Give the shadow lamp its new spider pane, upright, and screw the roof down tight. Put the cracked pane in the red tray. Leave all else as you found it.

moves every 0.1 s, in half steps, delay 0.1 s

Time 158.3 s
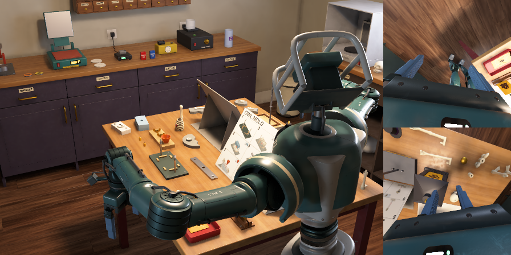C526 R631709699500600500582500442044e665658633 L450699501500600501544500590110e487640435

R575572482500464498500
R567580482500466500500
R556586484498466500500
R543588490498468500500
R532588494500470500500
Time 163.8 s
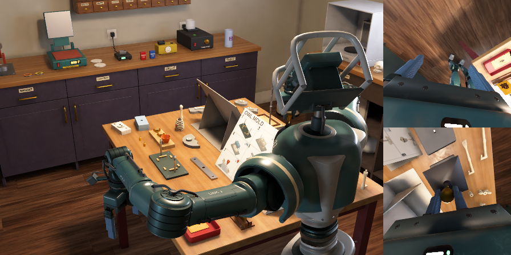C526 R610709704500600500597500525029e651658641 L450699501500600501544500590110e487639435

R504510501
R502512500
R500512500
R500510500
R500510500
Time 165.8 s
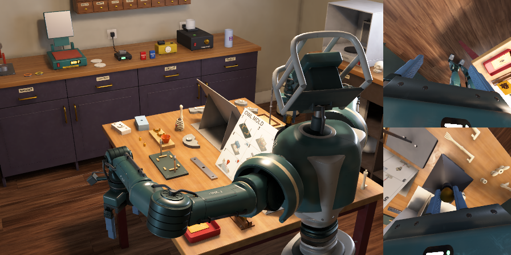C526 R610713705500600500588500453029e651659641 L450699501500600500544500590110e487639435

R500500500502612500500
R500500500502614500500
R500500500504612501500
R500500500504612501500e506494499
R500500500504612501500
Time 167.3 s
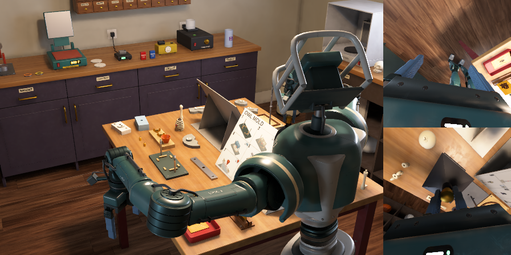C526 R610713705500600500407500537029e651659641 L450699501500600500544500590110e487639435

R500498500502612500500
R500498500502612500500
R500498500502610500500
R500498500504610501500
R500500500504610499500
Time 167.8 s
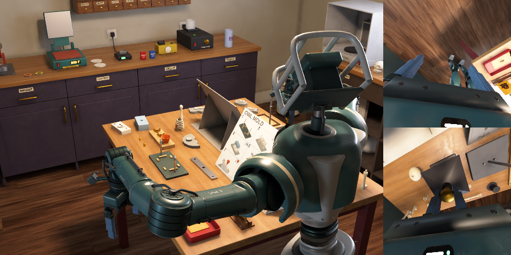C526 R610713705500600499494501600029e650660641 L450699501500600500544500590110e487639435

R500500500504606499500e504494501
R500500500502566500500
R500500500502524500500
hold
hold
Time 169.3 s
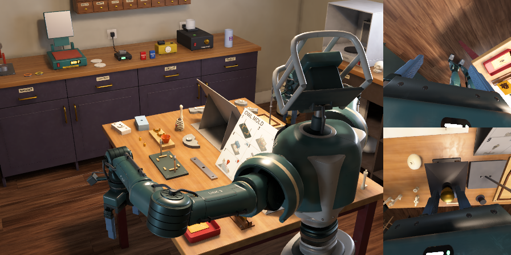C526 R610714705500600500434500575039e651660641 L450699501500600501544500590110e487639435

R500500500498388500500
R500500500498388500500e502494502
R500500500498390500500
R500498500500390500500
R500500500498388500500
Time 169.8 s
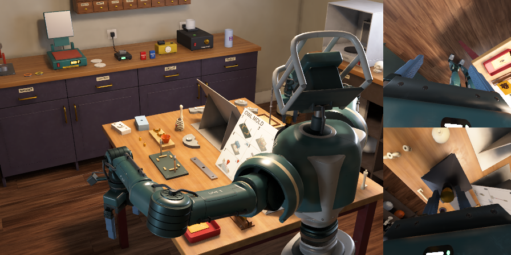C526 R610713705500600500402500482039e651659641 L450699501500600501544500590110e487639435

R500500500498390500500
R500500500498388500500
R500500500498390500500
R500500500498388500500
R500500500498388500500
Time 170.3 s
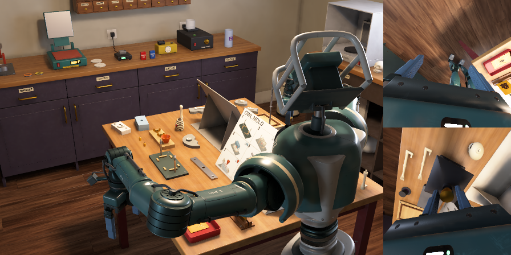C526 R610713705500600500475500403039e651660641 L450699501500600501544500590110e487639435

R500500500498388500500
R500500500498388500500e502494500
R500500500498388500500
R500500500498390500500
R500502500498388500500
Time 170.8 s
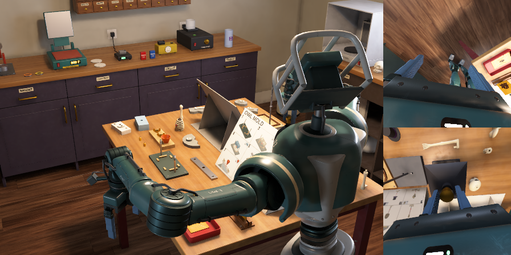C526 R610713705500600500563500423039e651659641 L450699501500600501544500590110e487638435

R500500500498388500500
R502500500498390500500
R500500500498398500500
R500500500498434500500
hold
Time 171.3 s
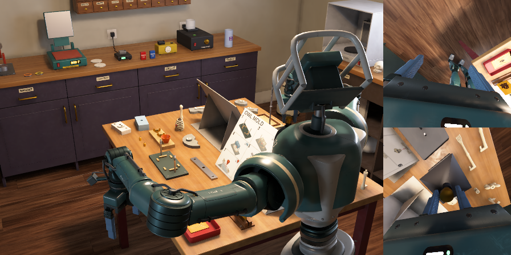C526 R610714705500600500598500519039e651660641 L450699501500600501544500590110e487638435

hold
hold
R500500500500512500461
R500500500502528500500
R500500500502562500500
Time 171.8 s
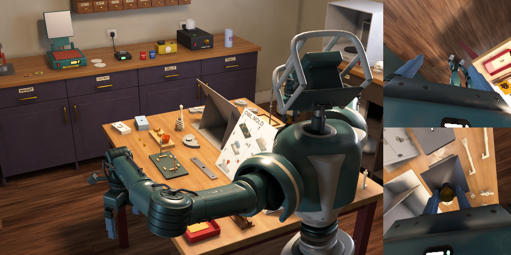C526 R610714704500600500598500521038e651660641 L450699501500600501544500590110e487638435

R500500500502594500500
R500500500502610500500e498494502 Le500500502
R500500500502610500500
R502500500502610500500
R502500500502612500500
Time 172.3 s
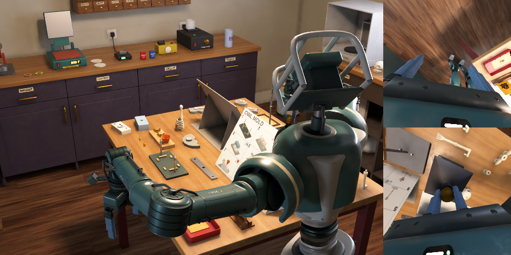C526 R610714705500600500575500434029e650659641 L450699501499600501544500590110e487639436

R502500500502612500500
R502500500504610501500
R502500500504612499500
R502500500504612499500
R502500498504612501500
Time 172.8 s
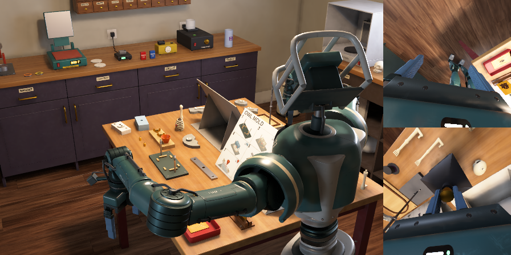C526 R610714705500600499482499402029e650660641 L450699501500600501544500590110e487639436

R502500498504612501500e504494499 Le500502500
R502500498504610499500
R502500498502610498500
R502500498502610498500
R502500498502610498500
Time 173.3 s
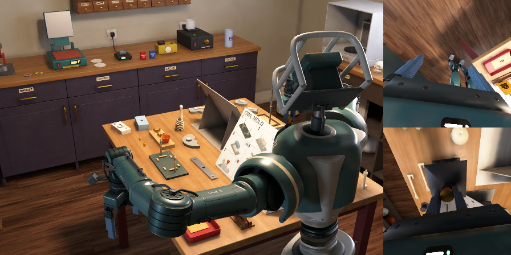C526 R610714705499600499406499466029e651659641 L450699501500600500544500590110e487639435

R502500498502612498500
R500500498502612498500
R500500498502612498500
R500500498502612498500
R500500498502612498500e502496500
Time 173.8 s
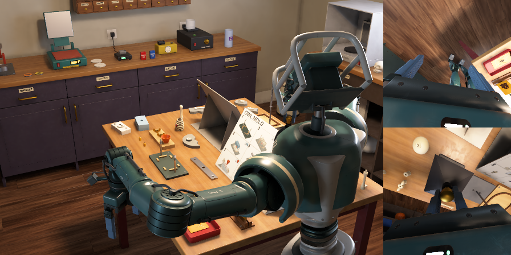C526 R610714705500600500423500564029e651660641 L450699501500600501544500590110e487639435

R500500498502610500500
R500500498502612500500
R500500498502612500500
R500500500504612501500
R500500500504604501500
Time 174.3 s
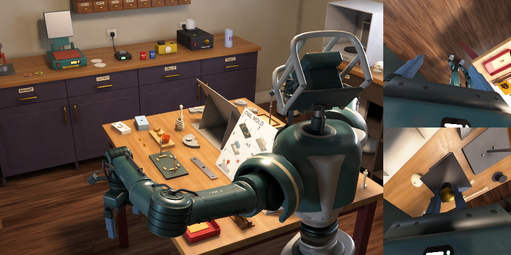C526 R610714705500600499516501599029e650660641 L450699501500600500544500590110e487639435

R500500500502566500500
R500500500502524500500
hold
hold
R500500500502488498510
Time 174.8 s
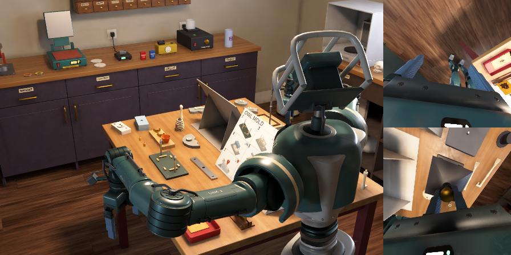C526 R610714705500600499553501585029e651660641 L450699501500600501544500590110e487639435

R500500500500470498500
R500500500500436500500
R500500500500406500500e504494501
R500500500500394500500
R500498500498390500500
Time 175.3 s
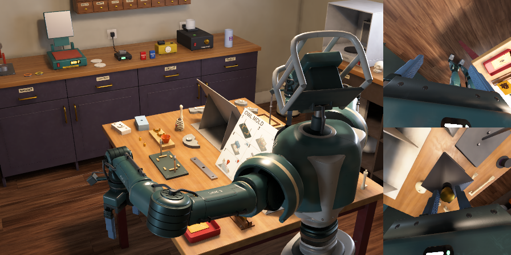C526 R610714705500600500501500600039e651659641 L450699501500600501544500590110e487638436

R500500500498390500500
R500500500498388500500
R500500500498390500500
R500500500498390500500
R500500502498388500500
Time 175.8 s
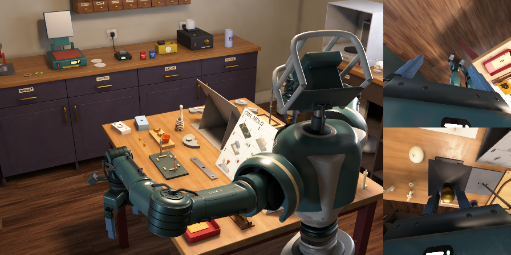C526 R610714704500600500415500552039e651660641 L450699501500600501544500590110e487638435

R500500500498388500500
R500500500498390500500
R500500500498390500500e502494500
R500500500498390500500
R500500500498388500500
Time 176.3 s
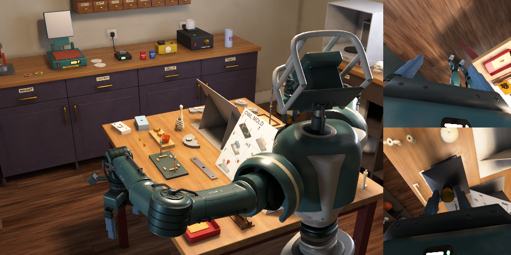C526 R610714705500600500412500453039e651659641 L450699501500600501544500590110e487638435

R500500500498388500500
R500500500498390500500
R500500500498390500500
R500500500498388500500
R500500500498390500500
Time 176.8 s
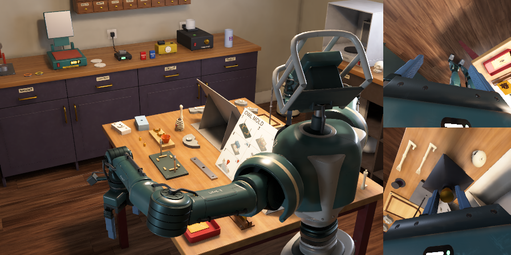C526 R610714704501600500486500401039e651660641 L450699501500600501544500590110e487638435

R500500500498390500500
R500500500498390500500
R500500500498390500500e500494500 Le502500500
R500500500498388500500
R500498500498388500500
